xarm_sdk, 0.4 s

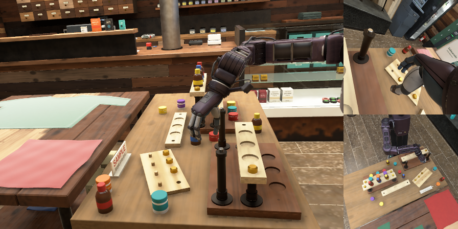R 474 140 148, -1 0 -100, 70 71 -1, 44, tips 13 11 104, 20 68 105, 5 68 105, -8 34 55, -18 33 49. Base. Camera 297 849 477, 34 -87 -34, -94 -34 -7
arm.set_servo_cartesian([474.4, 139.5, 147.9, -179.7, -0.6, 135.5])
arm.set_gripper_position(464)
arm.move_thumb(12.6, 11.1, 104.4)
arm.move_index(20.3, 67.8, 105.3)
arm.move_middle(5.5, 67.6, 105.4)
arm.move_ring(-8.5, 34.4, 55.2)
arm.move_little(-18.1, 33.0, 49.0)
base.move(0.0, 0.0, 0.0)

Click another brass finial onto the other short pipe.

arm.set_servo_cartesian([550.3, 139.2, 96.3, -180.0, -0.1, 120.7])
arm.set_gripper_position(465)
arm.move_thumb(12.7, 10.5, 104.4)
arm.move_index(20.8, 68.2, 105.3)
arm.move_middle(5.0, 68.0, 105.3)
arm.move_ring(-8.5, 33.3, 55.1)
arm.move_little(-17.8, 33.1, 48.8)
